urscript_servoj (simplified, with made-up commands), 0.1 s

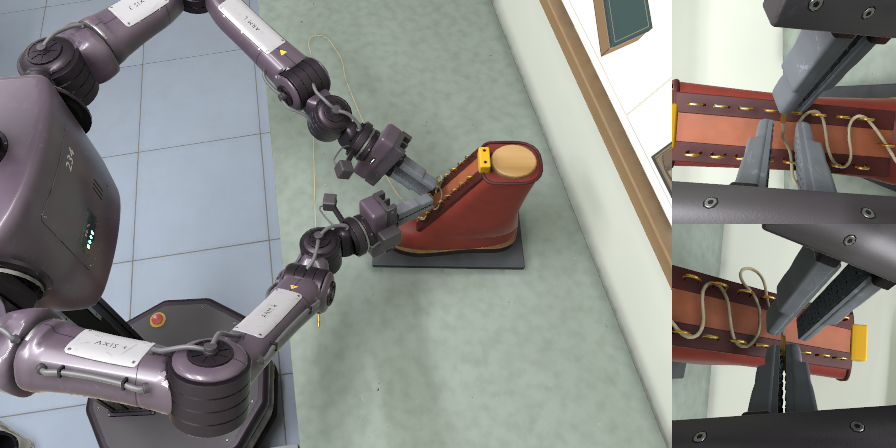R joints 92 17 -130 89 29 -43 1, 664 73 194, 88 47 -11, 3 18 98, 2. L joints 89 51 -105 102 -13 -21 19, 670 107 198, 78 -42 -46, -49 4 -87, 16. Torso joints 713. Base. Camera 565 -500 1103, -5 51 -86, 100 -3 -8
right: servoj([1.6049, 0.2985, -2.2624, 1.5588, 0.4990, -0.7571, 0.0113])
right: rq_move(250)
left: servoj([1.5620, 0.8961, -1.8352, 1.7756, -0.2188, -0.3618, 0.3230])
left: rq_move(217)
set_torso([0.713])
set_base([0.000, 0.000, 0.0000])

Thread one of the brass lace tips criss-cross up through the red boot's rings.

right: servoj([1.6049, 0.2994, -2.2610, 1.5589, 0.4964, -0.7565, 0.0130])
right: rq_move(255)
left: servoj([1.5600, 0.8904, -1.8355, 1.7668, -0.2135, -0.3567, 0.3165])
